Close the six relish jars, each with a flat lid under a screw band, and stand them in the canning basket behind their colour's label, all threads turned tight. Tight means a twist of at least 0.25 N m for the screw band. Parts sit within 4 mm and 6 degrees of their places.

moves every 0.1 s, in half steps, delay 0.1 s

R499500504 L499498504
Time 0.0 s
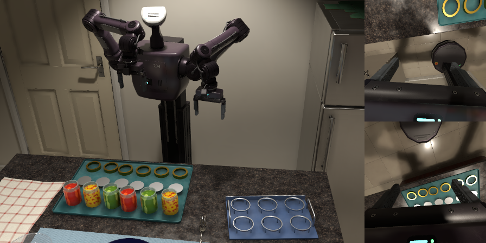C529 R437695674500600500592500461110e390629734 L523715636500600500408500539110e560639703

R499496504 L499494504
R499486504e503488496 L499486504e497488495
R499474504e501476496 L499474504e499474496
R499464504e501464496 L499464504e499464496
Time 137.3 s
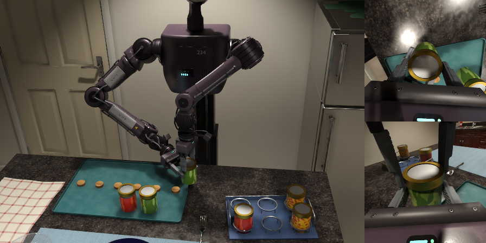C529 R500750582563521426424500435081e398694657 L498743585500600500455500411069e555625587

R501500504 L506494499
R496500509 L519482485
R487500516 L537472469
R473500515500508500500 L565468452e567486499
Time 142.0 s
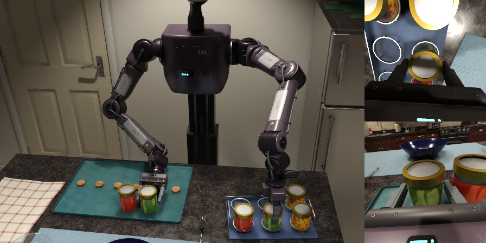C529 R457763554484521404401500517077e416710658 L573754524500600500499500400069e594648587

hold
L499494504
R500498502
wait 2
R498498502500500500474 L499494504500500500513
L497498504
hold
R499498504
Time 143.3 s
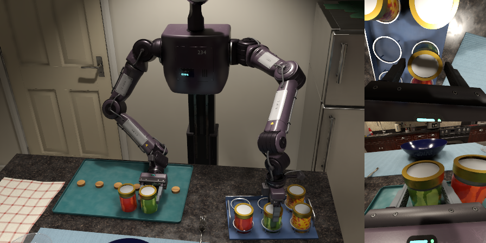C529 R457762554484521404401500517063e416710658 L573754524500600500499500400082e594648587

R504486511 L502466502
R511476518498498500500 L489448514500480500500
R520470524498494500500 L469436531500450500500
R529470528498486500500 L448446547500424500500
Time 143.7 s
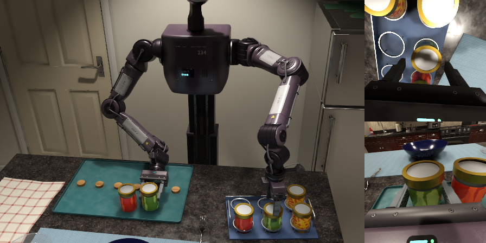C529 R459759557486521403401500514063e414709659 L570744526500600500517500401082e598643589

R535476529498480500500 L431468560500408498500
R539484528500476500500 L422484566500400498500
R542488527500474500500 L420488566500398500500
R544488525498472500500 L420490566500396500500
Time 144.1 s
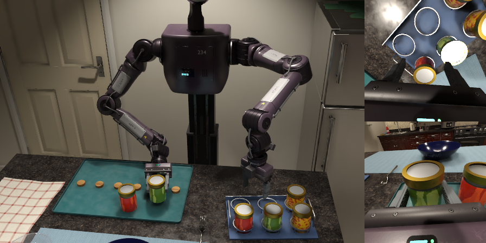C529 R468755563503521402400500497063e408705661 L554739539500600500578500438082e601645591

R546490527498472500500 L422490566500396500500e484512491
R544490527500474500500 L421488568500396500500e478512487
R543490529500474500500 L421488568500396500500e472520488
R543490529498474500500 L421490568500396500500e465520483
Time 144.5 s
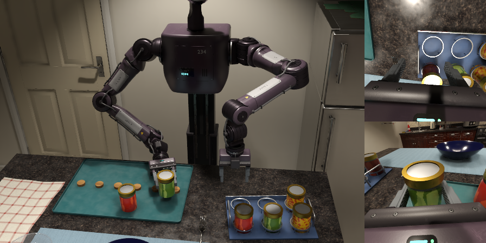C529 R477754568520521404402500479063e405702662 L538737552500600500600500502082e599647589

R543490529498474500500 L422490566500396500500e455514481
R544488527500474500500 L422488564500398500500e451500482
R541490529500476500500 L426490563500402502500e449496482
R541490529500476500500 L429490561500406500500e444482483
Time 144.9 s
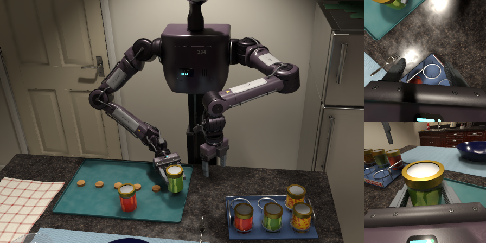C529 R487752574541521411409500458063e401698661 L519735567500600499563500578082e588649585

R541492529500476500500 L429488561500406500500e434466485
R540490526498476500500 L431488560500404500500e429452490
R540490526498476500500 L436490555500400502500e431440496
R534492525500476500500 L445492548500406502500e432444503
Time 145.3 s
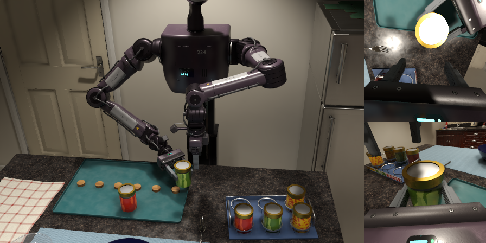C529 R496751580556521420418500442063e399695659 L504733580500600499495501600082e573639583

R527492520500482500500 L462492535502430500500e450462504
R518494512500490500500 L477496524502458500500e467482504
R511496506 L492498511500480502500e487494502
R505498503500498500500 Le496496501
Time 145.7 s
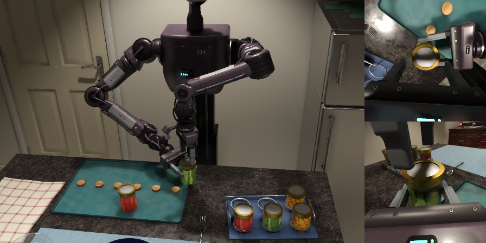C529 R499750582563521426424500435063e398694658 L497732585500600500459500591082e565633584

R504498503
R502496500498500500500
hold
R502498502
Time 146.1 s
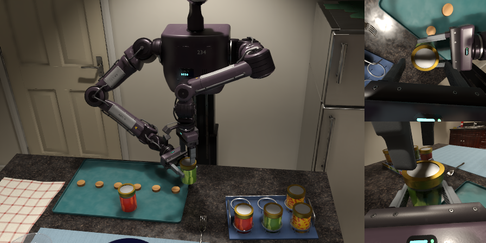C529 R500750582564521426424500435063e398694658 L497732585500600500459500591082e565633584

hold
hold
R505496503 L506498501
hold
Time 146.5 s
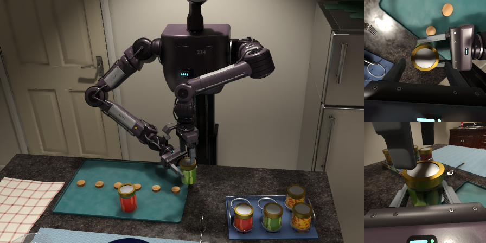C529 R500750582564521426424500435063e398694658 L498732585500600500459500591082e565633584

hold
hold
R502498502 L504518503
L504536503
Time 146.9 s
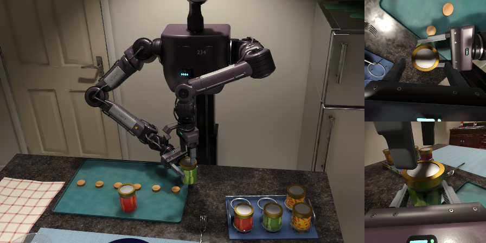C529 R500750583564521426424500435063e398694658 L498733585500600500459500591082e565634584

L502540502
L502532500500500500500
L504524503
L501516504
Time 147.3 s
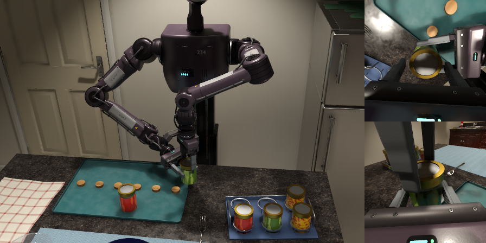C529 R500750582564521426424500435063e398694658 L498740584500600500459500591082e564638583

hold
hold
L504498501500500500474
hold
hold
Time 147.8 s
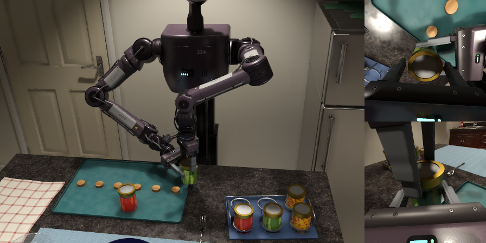C529 R500750583564521426424500435063e398694658 L498742585500600500459500591082e564639583

hold
hold
hold
L502500502500506500500
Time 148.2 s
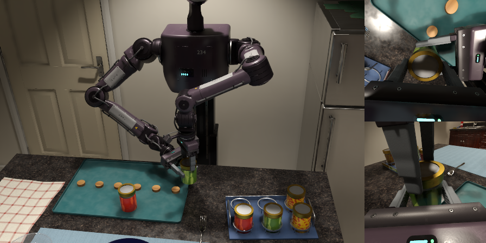C529 R500750582564521426424500435063e398694658 L498742585500600500459500591069e564639583

L502500502500530500500
L502500502500560500500
L504500503500582500500e485476505
L504500503500596500500
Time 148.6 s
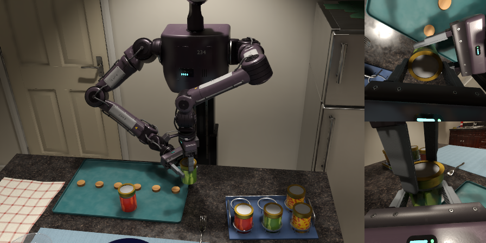C529 R500750582564521426424501435063e398694658 L498742585500600500490500599069e562636583

L502498502500602500500e480468508
L502500502500602500500
L502500502500602500500
L504500503500604500500e480470510
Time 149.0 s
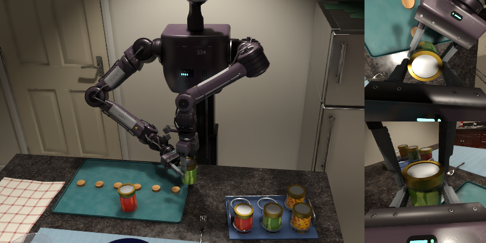C529 R500750582564521426424501435063e398694658 L498742585500600500562500579069e559630585

L504500503500604500500
L504500503500602500500
L504500503500602500500e475472515
L504500503500602498500e482486509
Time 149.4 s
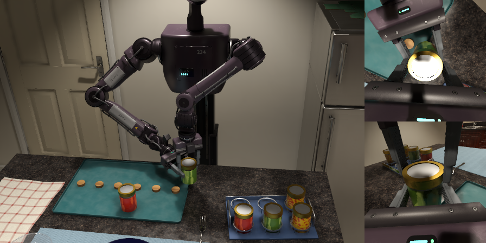C529 R500750583564521426424501435063e398694658 L498742585499600500599501512069e554623588

L502500502498602498500e491498502
L502500500500604500500e496502499
L504500501500602500500e498502500
L504500501500602500500e496500501
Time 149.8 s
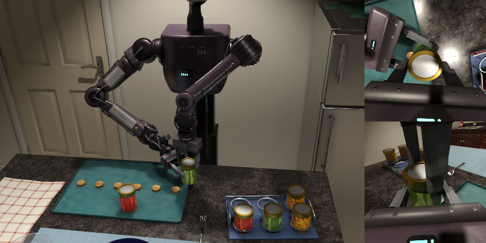C529 R500750582564521426424500435063e398694658 L498742585500600500579500438069e554622588

L504500503500604500500e498504500
L502500502500604500500e498500500
R503498505500494500500 L503500505500590500500e500504498
R504496503 L502498502500572500500
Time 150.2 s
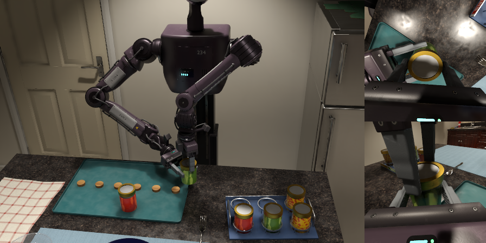C529 R500750582562521425423500436063e398695658 L498743585501600500517500401069e554622588

L502500502500552500500
L502500502500532500500
R504498503498496500500
hold
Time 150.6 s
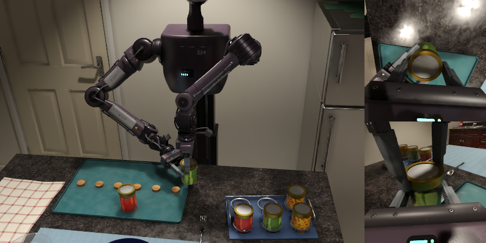C529 R500750582563521425423500436063e398694658 L498743584501600500486500401069e552621589

hold
R504498503500498500521 L502498502502506500500
hold
hold
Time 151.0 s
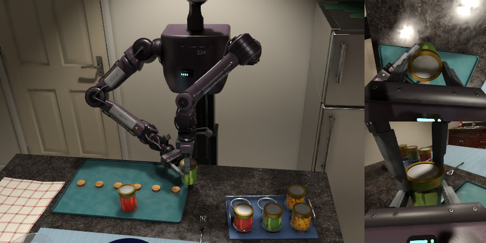C529 R500750582562521425423501436063e398695659 L498743584501600500486500401069e552621589

L502498502500504502500
R504498503
hold
R499500506 L506494499
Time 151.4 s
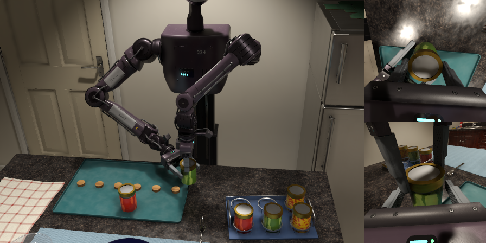C529 R500750582564520426424501435084e398694658 L498743585500600500483500401069e552621589

R482500517 L519482487e530508492
R464500527 L536472471e555506489
R435504522 L564468454e582506490
R408504510 L591466445e603512494
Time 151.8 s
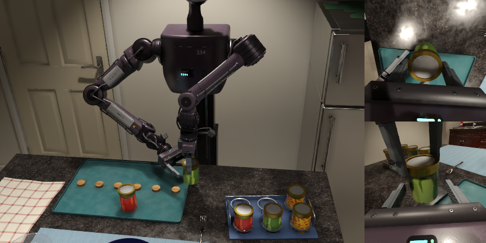C529 R494750586564521426424501435084e393689663 L503739580500600500483500401069e564622587

R396506498 L607476446e615526498
R396506489 L611490453e607524507
R395506485 L614498460e599524516
R395506485500500500494 L612498461e595528523
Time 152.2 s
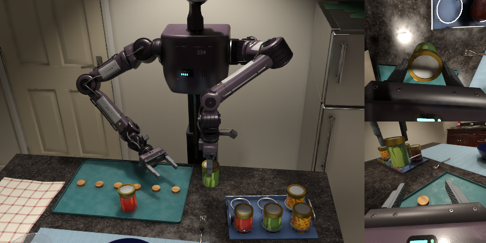C529 R471752585564521426424501435084e387679668 L526736568500600500484500401069e589627589

R394506487 L614498460e590536528
R394504487 L614498460e581530533
R395504485 L612498461e567530532
R398506482 L610498461
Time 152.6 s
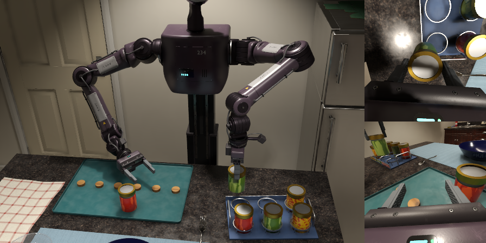C529 R447753581564521426424501435078e385673671 L551736559500600500484500401069e608634597

R410506472 L599498465
R430506462 L581498471
R457504459 L557498479e518518512
R480502465 L535498489
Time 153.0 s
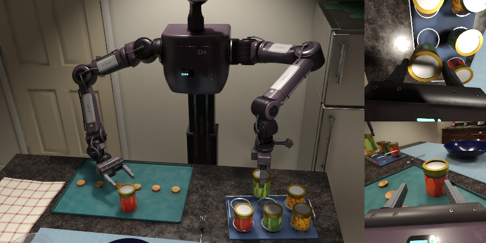C529 R429755574564521426424501435078e385675669 L571737551500600500484500401069e616636602

R494500480 L517496497
R499498496498502502500
hold
hold
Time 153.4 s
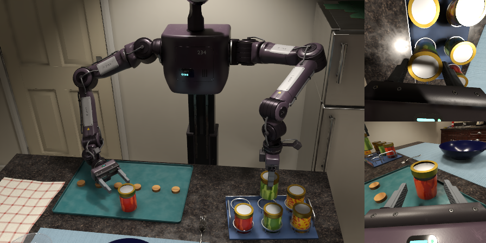C529 R427755570564521426424500435078e386676668 L574737550500600500484500401069e617637603

hold
hold
hold
R500498502 L498496502
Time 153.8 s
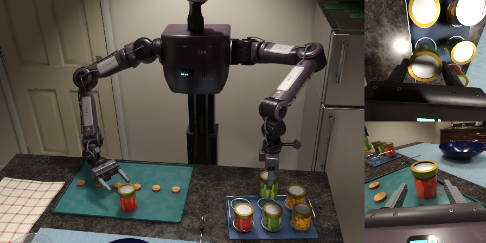C529 R427755570563521425424500435078e386676668 L574737550500600500484500401069e617637603

R500498502
hold
hold
R512512490 L502518502
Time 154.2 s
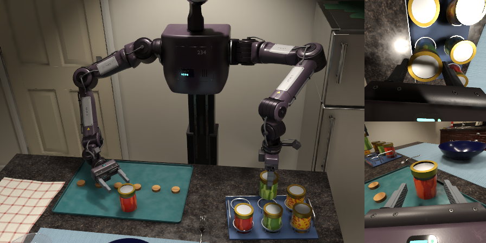C529 R427755570563521425424500435078e386676668 L574737550500600500484500401069e617637603

R525526476 L504540501
R531530467 L504550501
R534524464 L502548500
R531514467 L502542502
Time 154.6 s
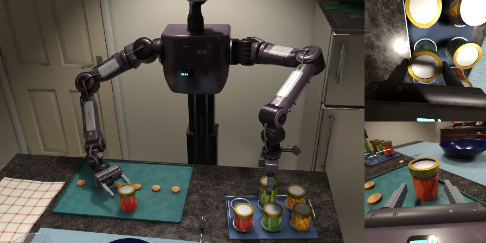C529 R432761564563520425424500435078e390683662 L574746549500600500484500401069e615641600

R526506473 L502534502
R520502482 L501524504
R515500489 L499514504
L499504504
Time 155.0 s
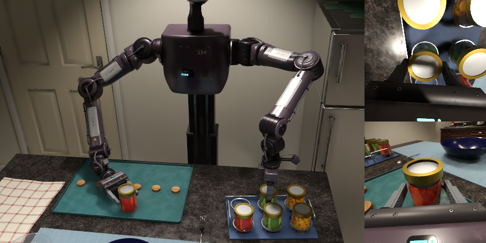C529 R437762559563520425424500435078e392685659 L574753549500600500484500401069e614644599

R500500500
hold
hold
R502498502 L500496502
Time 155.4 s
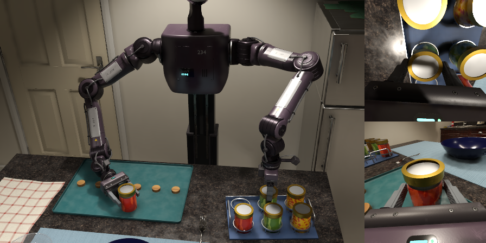C529 R438763558563521425424500435078e392686658 L574754549500600500484500401069e614644599

hold
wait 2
R500498502500500500472 L500498502500500500513
hold
hold
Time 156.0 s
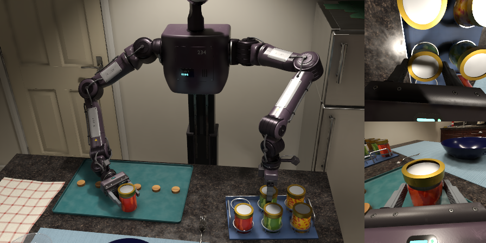C529 R438763558563521425424500435077e392686658 L574754549500600500484500401069e614644599

hold
hold
hold
R502496502
R500488508 L499486504
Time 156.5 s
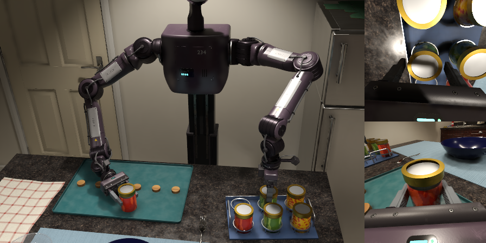C529 R438763558563521425424500435063e392686658 L574754549500600500484500401082e614644599

R501476515 L495470507500498500500
R516466522 L478454516500474500500
R539464528 L458444524500442500500
R555472529 L441450531500418500500
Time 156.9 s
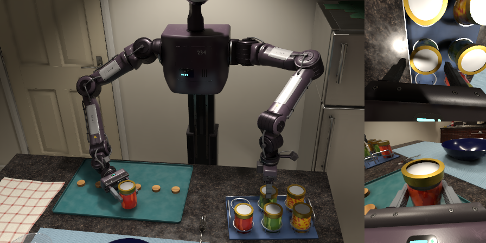C529 R441758561563521425424500435063e389681662 L570746551500600500498500400082e615642600

R560484526 L432464535500402500500
R563490523 L425476538500394500500e472502478
R563490523 L424480536500392500500
R564490525 L423480538500390500500
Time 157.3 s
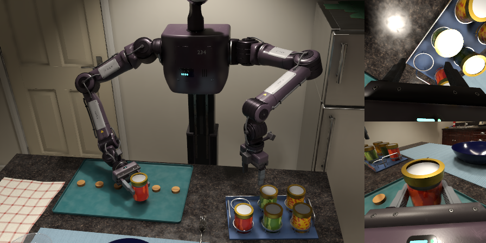C529 R454755566563521425424500435063e389681663 L555739558500600500566500425082e611642597

R564490525 L425482540500392500500
R564490525 L425486540500392500500
R564490525500498498500 L423488540500392500500e449510469
R562490525 L423490540500394500500e443510470
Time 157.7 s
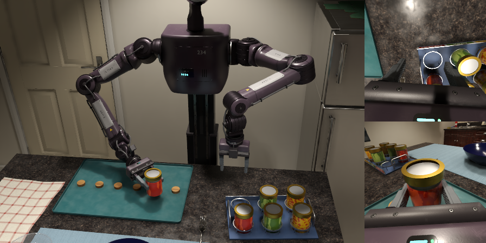C529 R466754571563521425424500435063e390683663 L540736565500600500599500488082e605645593

R561490522 L425490536500394500500e442504472
R561490522 L425492536500396500500e432482474
R561488522 L425490536500398500500e427470477
R562492527 L427490538500396500500e428472482
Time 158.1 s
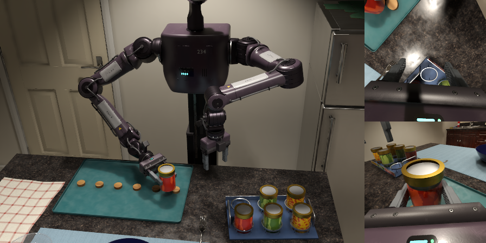C529 R481752576564521426424500435063e392687661 L520734574500600500572500570082e587642585

R560490524 L427490538500396500500e423472487
R559490522 L432492535500396500500e426472491
R555490521 L438492533500394500500e429466498
R547492518 L450492527500408502500e445472501
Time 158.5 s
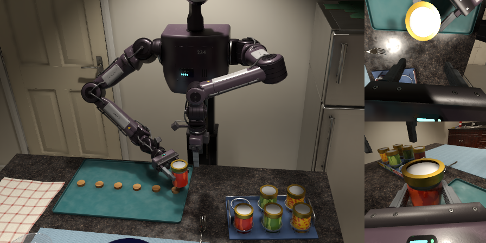C529 R494751580564521426424501435063e396692659 L504732582501600500501500600082e571635583

R534494515 L468494518500436502500e463482503
R521494508 L484496511500464500500e477490502
R511496504 L495498505500486500500
hold
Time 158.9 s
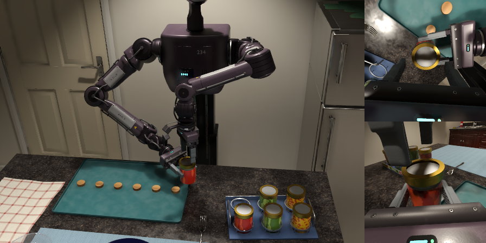C529 R500750583564521426424501435063e398694659 L498731585501600500460500591082e565633584

hold
hold
hold
L503498505
L505498505
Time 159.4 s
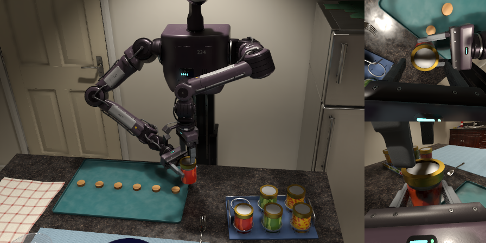C529 R500750583564521426424501435063e398694659 L498731585500600500460500591082e565633584

hold
hold
hold
L502516500
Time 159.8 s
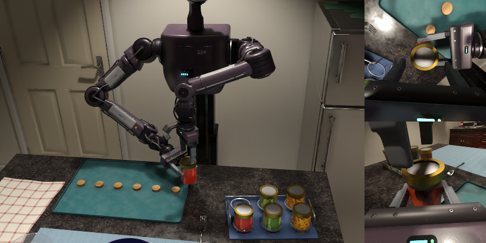C529 R500750583564521426424501435063e398694659 L498731585500600500460500592082e566633584

L500534498
L500538500
L500532500
L502524502
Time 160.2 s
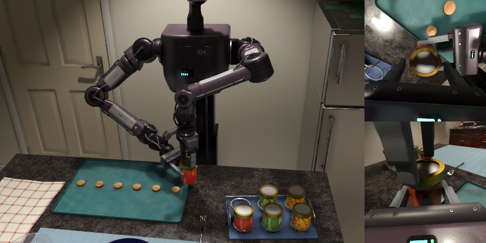C529 R500750582564521426424501435063e398694659 L497739584500600500460500591082e564637583

L504516503
hold
hold
L502498502500500500474
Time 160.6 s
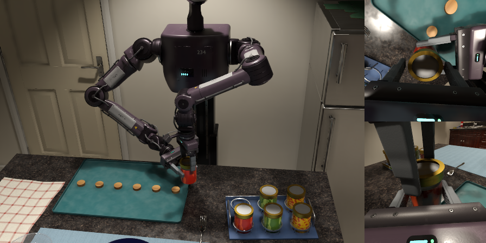C529 R500750583564521426424501435063e398694659 L498741585500600500460500592082e564639583

hold
hold
hold
hold
hold
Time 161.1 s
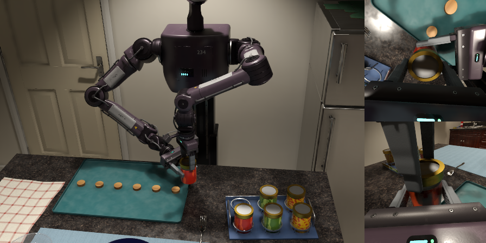C529 R500750582564521426424501435063e398694659 L497741585501600500460500592069e563639583

L504500503500504502500
L504500503500530502500
L504500503500562500500e489480504
L502498502500586500500
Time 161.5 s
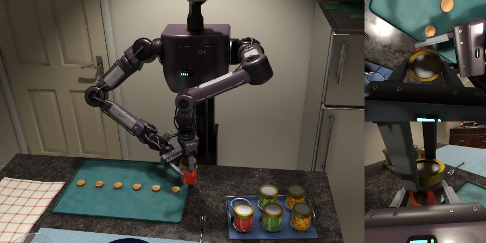C529 R500750583564521426424500435063e398694659 L498741585500600500475500597069e564638583

L502498502500600500500
L502500502500606500500e480468508
L504500503500606500500
L504500503500606500500
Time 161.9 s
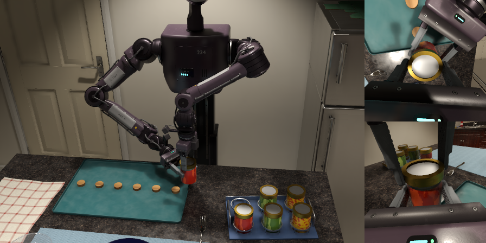C529 R500750582564521426424501435063e398694659 L497741585500600500557500582069e559630585

L504500503500606500500e480470510
L504500501500606500500
L502500500500608500500
L502500502500608500500e475472515
